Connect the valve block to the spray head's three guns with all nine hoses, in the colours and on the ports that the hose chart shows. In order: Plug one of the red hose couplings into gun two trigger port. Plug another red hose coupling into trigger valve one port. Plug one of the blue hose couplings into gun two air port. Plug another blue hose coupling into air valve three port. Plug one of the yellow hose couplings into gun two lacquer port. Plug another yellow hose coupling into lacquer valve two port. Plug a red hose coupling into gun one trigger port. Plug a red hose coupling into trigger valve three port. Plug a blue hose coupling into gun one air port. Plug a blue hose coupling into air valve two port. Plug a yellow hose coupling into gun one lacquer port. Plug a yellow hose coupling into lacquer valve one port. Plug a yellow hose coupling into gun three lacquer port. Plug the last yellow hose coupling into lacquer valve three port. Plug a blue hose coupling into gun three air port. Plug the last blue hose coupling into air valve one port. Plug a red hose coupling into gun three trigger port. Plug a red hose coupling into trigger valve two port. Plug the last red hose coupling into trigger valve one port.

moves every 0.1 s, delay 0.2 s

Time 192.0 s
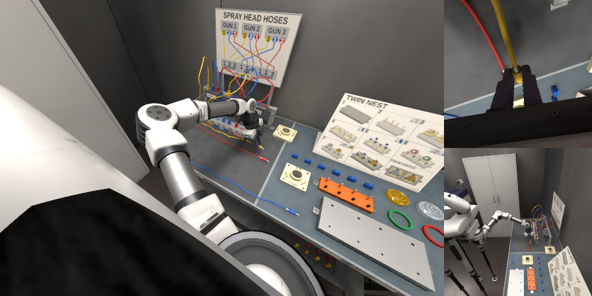C548 R545637372536593494557483581013e461560319

R492478491511501514500e500478491
R495473498509500515500e507484498
R498468506508499516500e514489505
R500465511507498517500e519493510
R502462515505497518500e525499516
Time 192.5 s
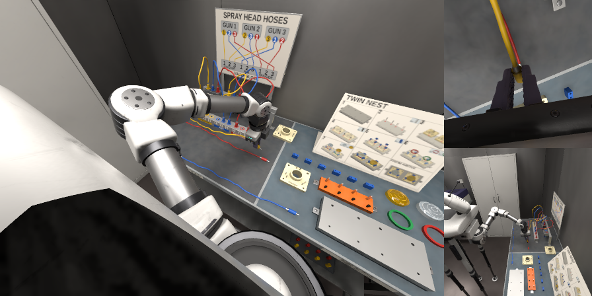C548 R540626366513598514562481576013e458546311

R504460517504497518500e529505520
R505459520503497518500e533506521
R505459522503497518500e541494517
R506461524503497519500e547483512
R507463525504498519500
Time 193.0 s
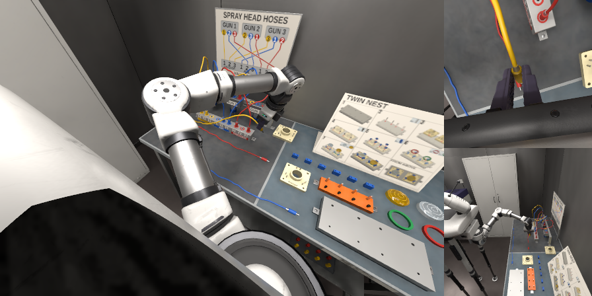C548 R542605375481596522562494578013e471545319

R508467528505498518500
R508472531507499517500
R509479535508500516500
R510488538510502515500
R511501541512504514500
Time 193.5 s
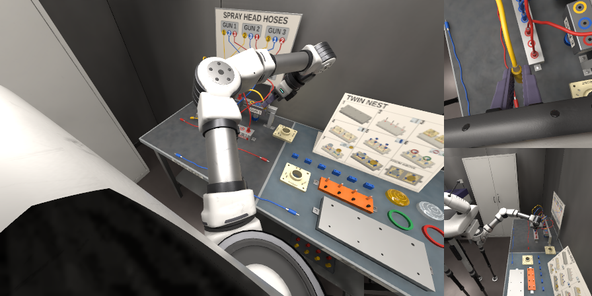C548 R546587390451582529559507580013e496538324

R512513543514506512500
R512523545514508511500
R509526545514508509500
R502524542512507507500
R493520539508506505500
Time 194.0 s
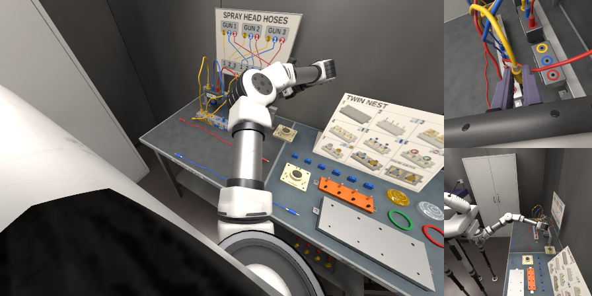C548 R552591413437560550564503577013e516545328

R483516535505504503500
R477512530
R478508523
R483506516
R491503509
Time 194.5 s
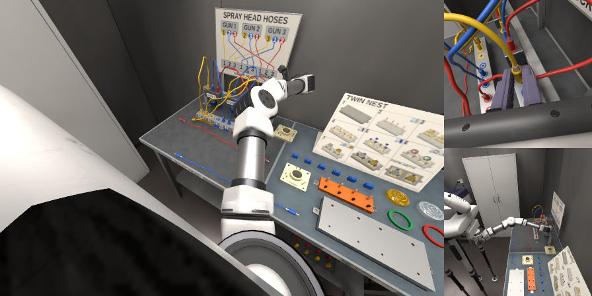C548 R545599431437550560569499573013e520555331

hold
hold
hold
hold
hold
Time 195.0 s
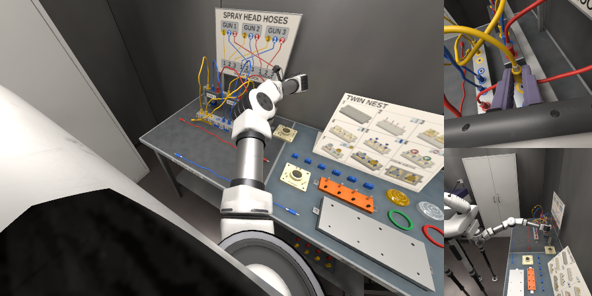C548 R542600434438550560569499572013e520558332

hold
hold
R500501500
R500507500500500501500
R500513500500500502500
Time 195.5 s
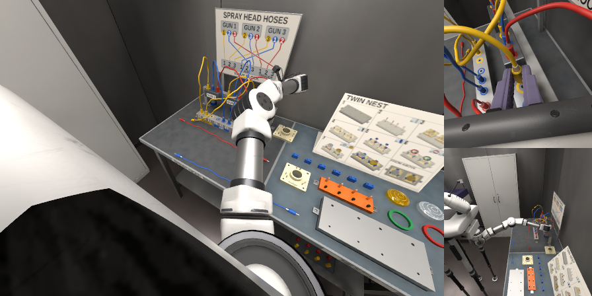C548 R542601434438550560569499572013e520558332

R500513500
R500509500
R500508500
R500508500
R500507500
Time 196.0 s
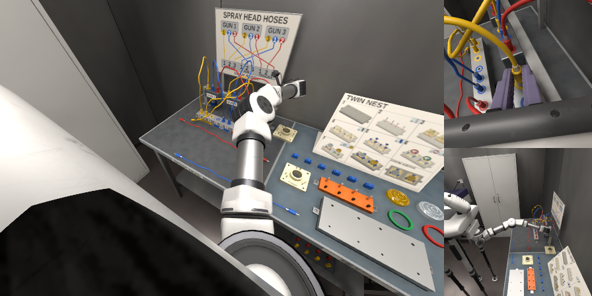C548 R542605434437549560569500572013e520560332

hold
hold
hold
R499507500
R500510500
R500512500
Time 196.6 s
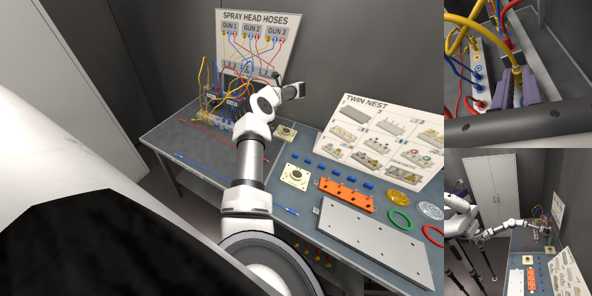C548 R542607434437548561569500572013e520561332

R500515501
R500517501
R499518501
R500516500
hold
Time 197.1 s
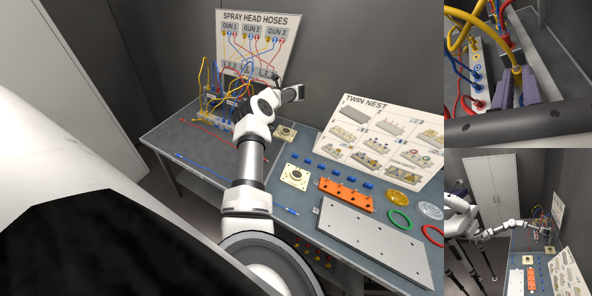C548 R542608435436547561569499573013e521562333

hold
R500506500
R500498500
R500496500
hold
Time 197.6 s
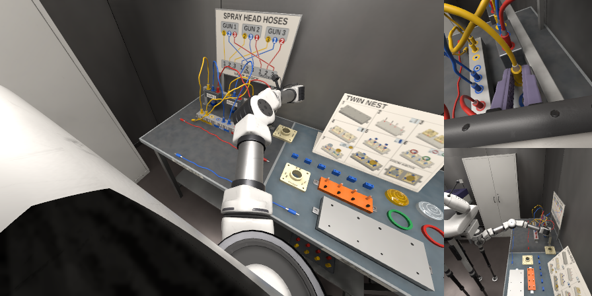C548 R542608435436547561569499572013e521562333

hold
R500498500
R500499500501500501510
R500499500501500501509
hold
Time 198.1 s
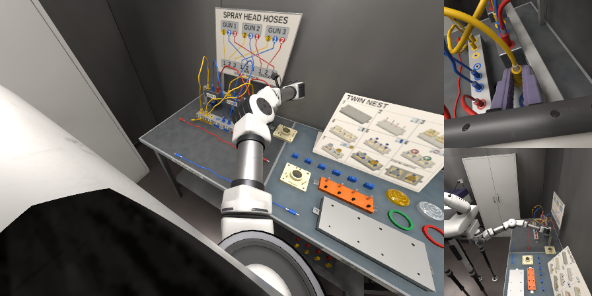C548 R542608434437550560569500572013e520562332

R500500500500500500500
hold
hold
R502501498
R508497492
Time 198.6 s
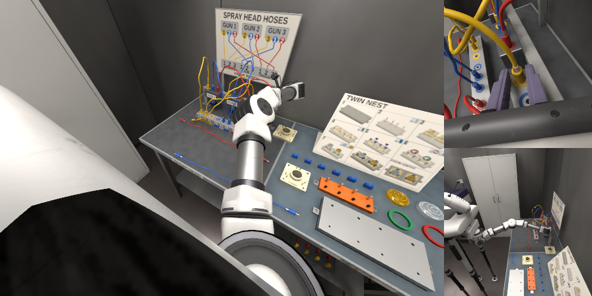C548 R542608434437549560569500573022e521562332

R517493484
R526488476499501500500
R532483473498503501500
R528474479496506503500
R521469488493509505500
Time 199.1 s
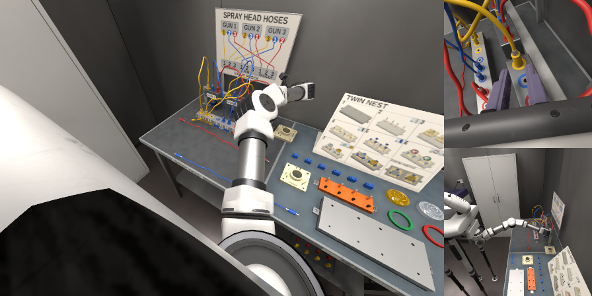C548 R550604426438549560570501571022e521558331

R513472495493508504500
R509481499495506503500
R504491501
hold
R500500500
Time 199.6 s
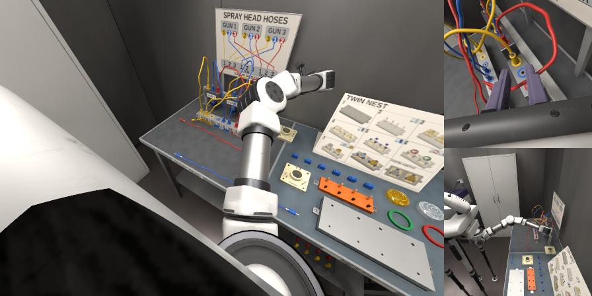C548 R559591422442551563578512561022e523549329

hold
hold
hold
hold
B501501500
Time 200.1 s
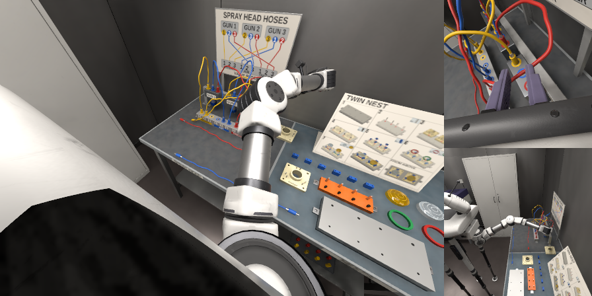C548 R559591422442551563578512561022e523549329

B505507501
B513516502
B520524502
B522527502
B519524502
B512515501
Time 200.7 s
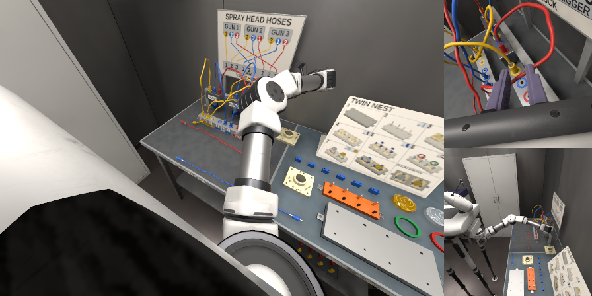C548 R559591422442551564578512561022e523549329

hold
hold
hold
hold
hold
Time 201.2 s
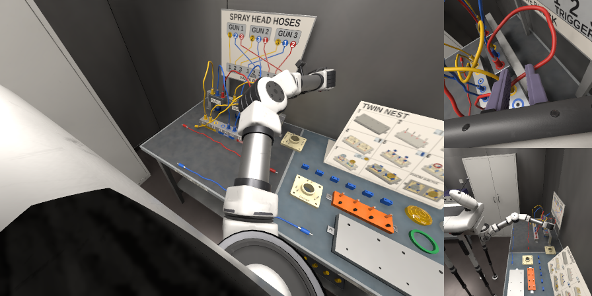C548 R559591422442551563578512561022e523549329

hold
hold
Re498504502
Re495512505
R500501500e494518507
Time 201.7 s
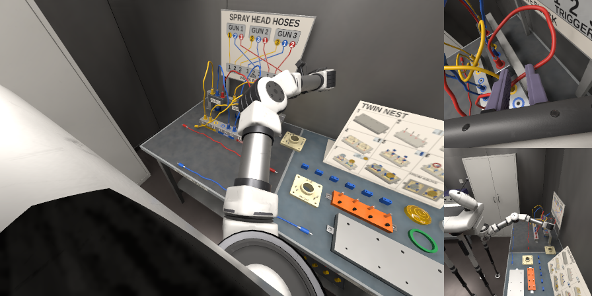C548 R559591422442551563578512561022e523549329

Re493520507
Re493521506
Re496522506
Re497522505
hold
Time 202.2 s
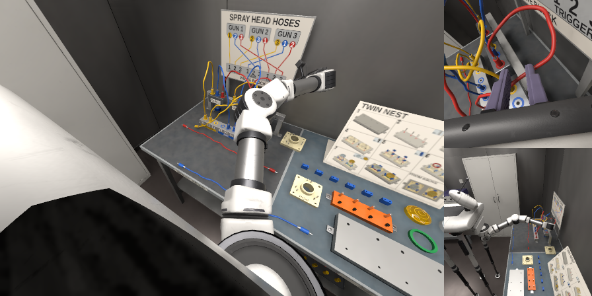C548 R560591422442551563578512561022e520558332

hold
hold
R499502489500504500500
R498505477499509499500e466489501
R495508465498513499500e452485498
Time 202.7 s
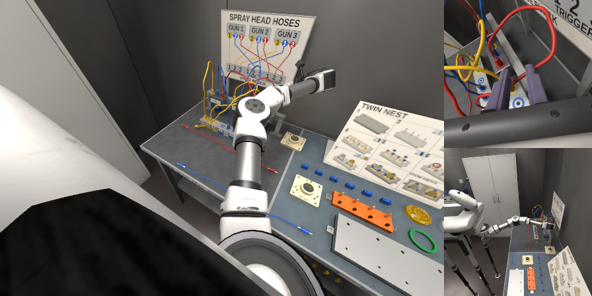C548 R559591422442551563578512562022e519564333

R494511457497515499500
R493513453496517499500
R491513452495518500500
R489513453494517501500
R487513454494517502500
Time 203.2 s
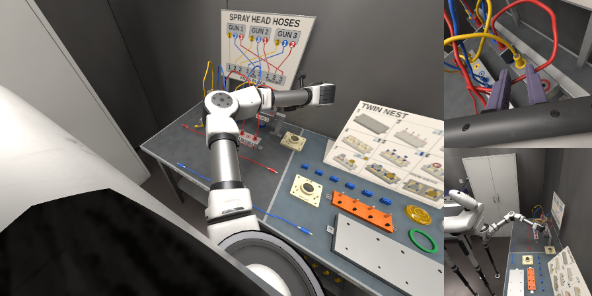C548 R558596403460554574591512540022e495559331

R485514457494517503500
R483514459493517505500
R481514462492516506500
R479514466492515507500
R477513470492514509500
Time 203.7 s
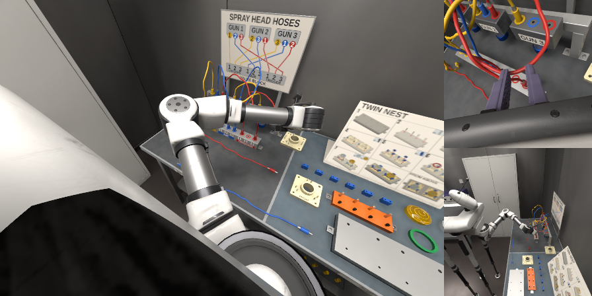C548 R550602379482560578598520508022e472557324

R475513473492514510500e469502479
R474512477492513511500e471503479
R473512480493512512500
R472511484493511513500
R471510487492510514500
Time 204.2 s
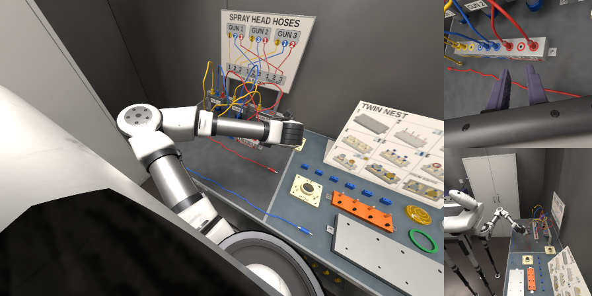C548 R538609363491568573591535479022e454557313

R471509490493510514500
R471509492493509514500
R470509494493509515500
R470509496493509515500e488494483
R469509499493509514500e488498483
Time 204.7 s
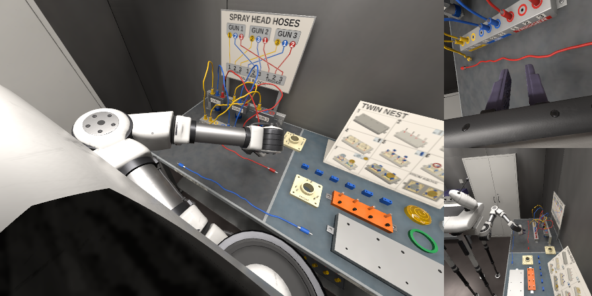C548 R523614357486574566574552457022e444552301

R469509502493509514500e487505485
R469508504493510514500e487510486
R470508506492510513500e489504486
R469508510492510513500
R469508513492511513500
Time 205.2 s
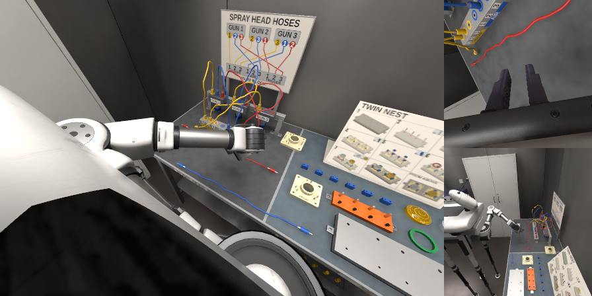C548 R506619357477577560548562439022e437552292

R470508517491511512500e493507492
R470508521490511511500e491513494
R470509525490512509500
R470508529490512509500
R471507533489512509500
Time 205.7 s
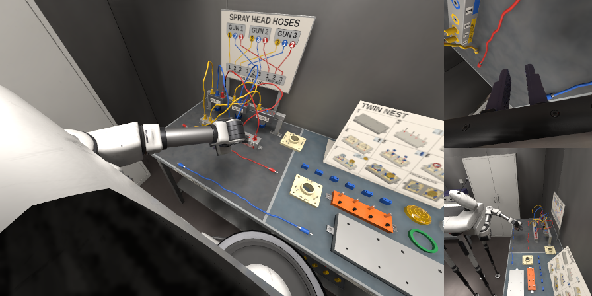C548 R490623365470580552520559422022e433553287

R473507537488512508500
R474507541488512506500
R475506543488512505500
R476506545488512504500
R478506546488512504500
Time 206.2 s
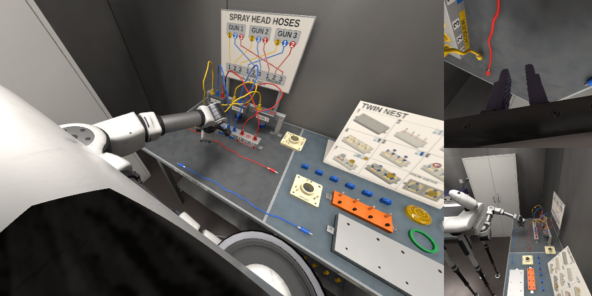C548 R474628384469585542493542410022e437553292

R478506546488511504500
R478505545488511504500
R479505545488511504500
R480507544488511504500
R487515538490510504500
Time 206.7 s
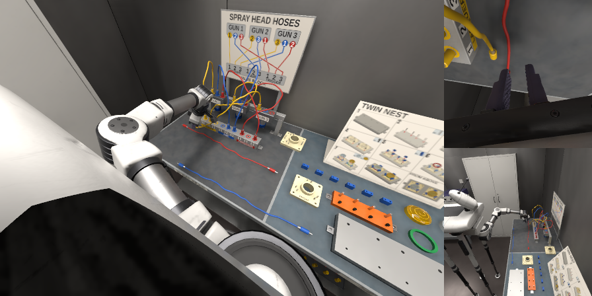C548 R462631408469591528471519406022e448560309

R494522530492509504500
R503523515495505503500
R508520503498502502500
R506512498
R502504499500500500500
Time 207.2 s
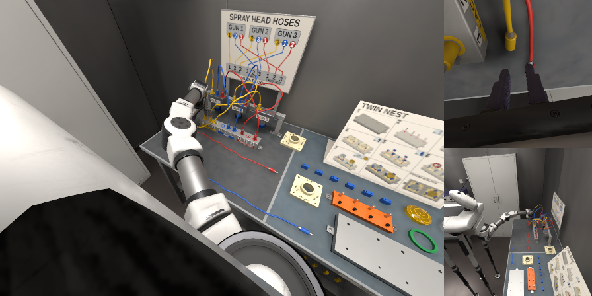C548 R456639425467593517456501410022e470574326

hold
hold
hold
hold
hold
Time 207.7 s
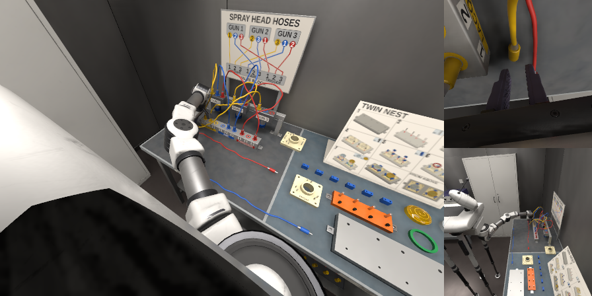C548 R457642425467593517456500410022e470575326

hold
hold
hold
R501500500500501500500
R502500499498503498500
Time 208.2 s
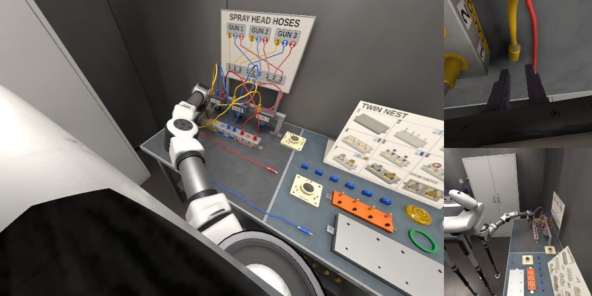C548 R458642425467593517456500410022e470575326

R502500499497506495500
R504500499495510492500
R505499498494512491500
R507500497494512490500
R506502497494511491500
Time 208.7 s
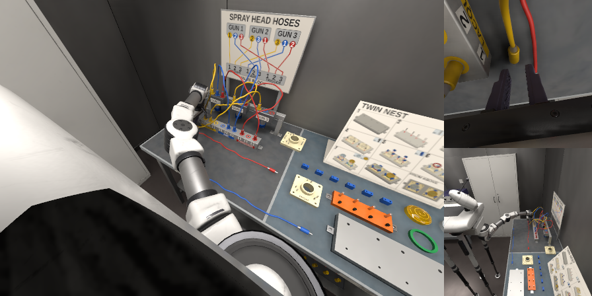C548 R459642425477596514446499416022e471577326

R506507497496509494500
R506512496498505497500
R505514496
R504513496
R502508497
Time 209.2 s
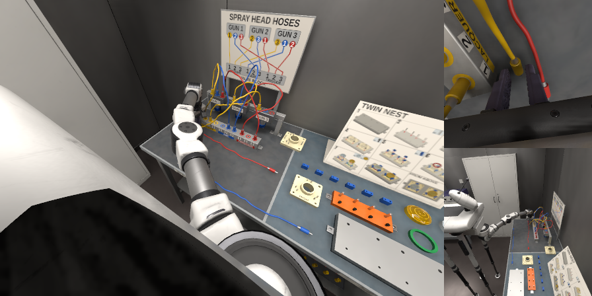C548 R462645423490599509434500425022e473579327

hold
hold
R500500500500500500478
hold
hold
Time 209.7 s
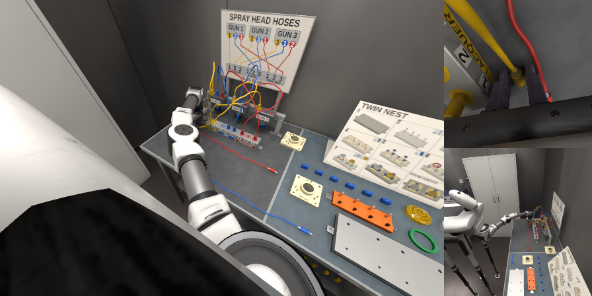C548 R463648422490599509434500425022e471580326

hold
hold
hold
hold
hold
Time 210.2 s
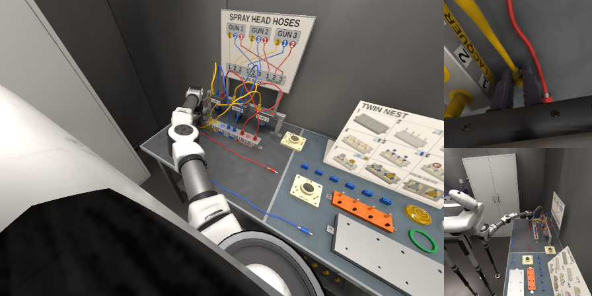C548 R463648422490599509434500425014e471580326

R499488500
R498477498501500499500
R497477490504499497500
R498485481507498496500
R498490476508498495500
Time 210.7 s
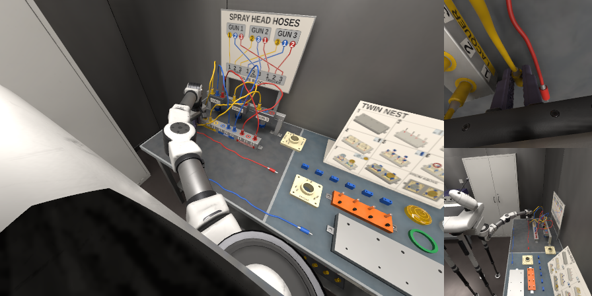C548 R462642421491599511434502425014e469578325

R499493471509497492500
R499494466511495489500
R501493468510493487500
R503490476506492485500
R504487486502491483500
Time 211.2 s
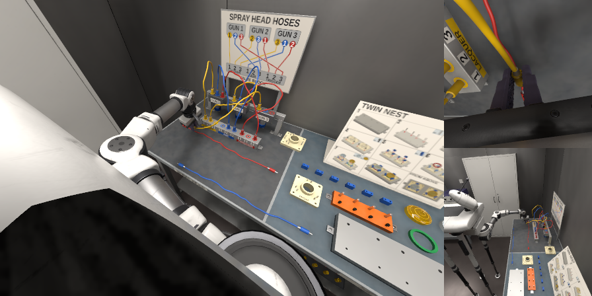C548 R462638406502596528441524423014e442571305

R504486492500491482500
R504485497498491483500
R504485500497491484500
R505485502496491484500
R505485503496490483500
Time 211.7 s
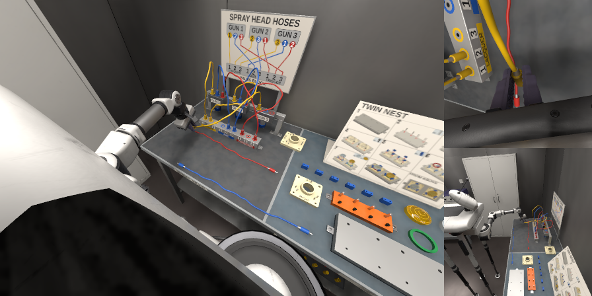C548 R464630401526591532465540415014e433575293

R505487503496490484500
R506488503496490485500
R507490504496490485500
R507492504497489485500
R508494504497488485500
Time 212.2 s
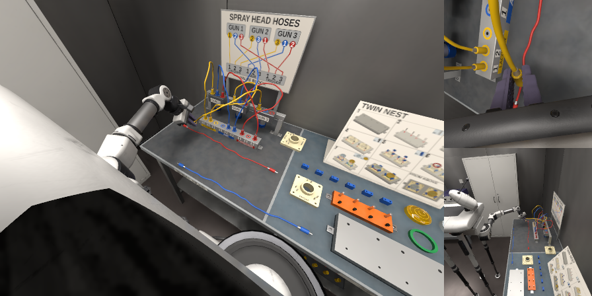C548 R467623402546583532493539408014e433578293

R508496503497487486500
R509498504497487486500
R510499504497487486500
R510501504497487487500
R510502504497486488500
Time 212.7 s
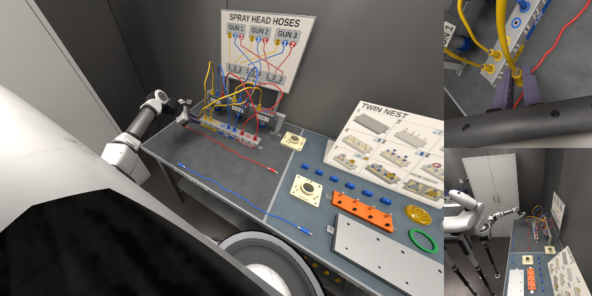C548 R471620404559571539524531408014e432584291

R511505504497486488500
R511506505497486488500
R511506506497485488500
R513506507497485488500
R516507510497486489500
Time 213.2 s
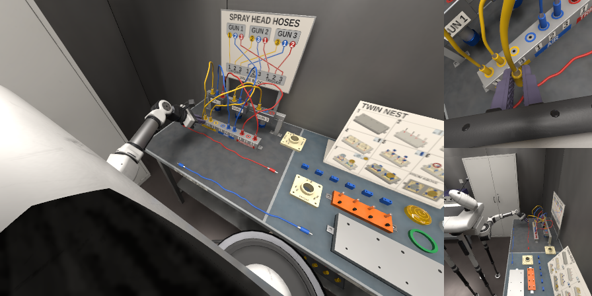C548 R477622407562560551553517417014e430590287

R518508514497486489500
R523509520498489491500
R525509525499493495500
R523507524500496498500
R518504519
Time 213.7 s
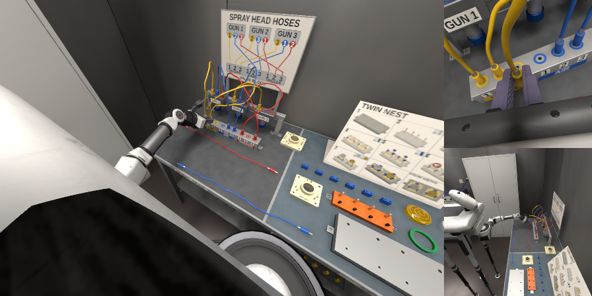C548 R487626414559551563572501431014e431594288

R510502511
R504501504500500500500
R500500501
hold
hold
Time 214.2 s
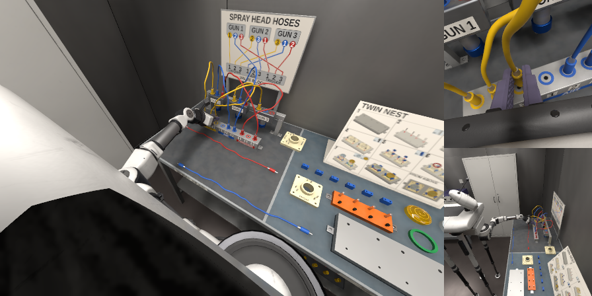C548 R493628421558550564574500433014e436594296

R499502502
R498506505
R498509505
R499509503
R500508500
R500507500
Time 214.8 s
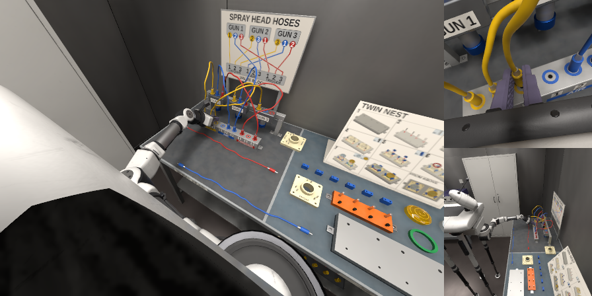C548 R493631423558550564574500433014e438596297

R500508500499500500500
hold
hold
hold
R500506500
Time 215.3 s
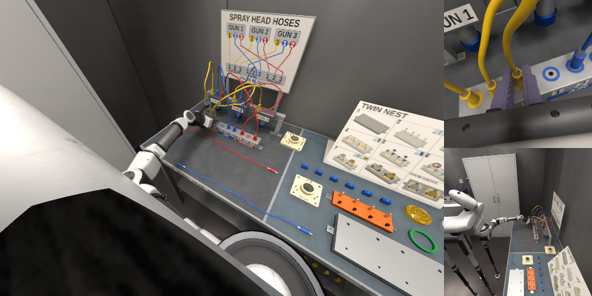C548 R493633423558550564574500433014e438597297

R501509501
R501512501
R501514501
R501517501
R501517501
R501515501
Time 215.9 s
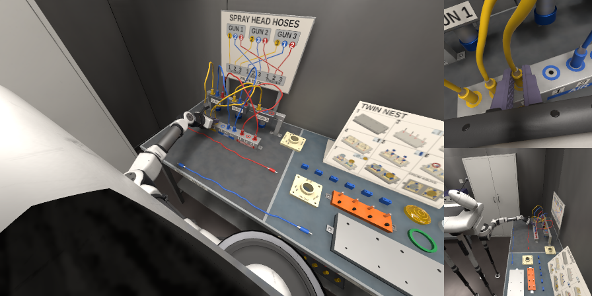C548 R493634423559549565574500433014e438599298

hold
hold
R501506501
R501498501
R501496501
hold
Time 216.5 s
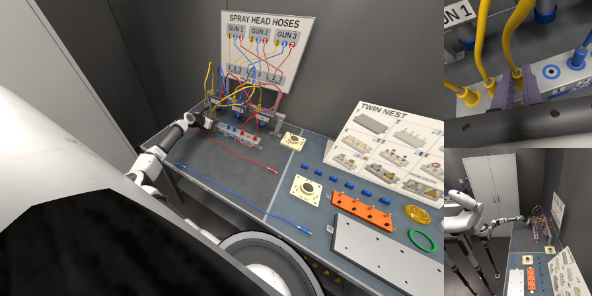C548 R492634423558549565574500433014e438599298

hold
R500497500
R500499500501500499510
R500499500501500499509
hold
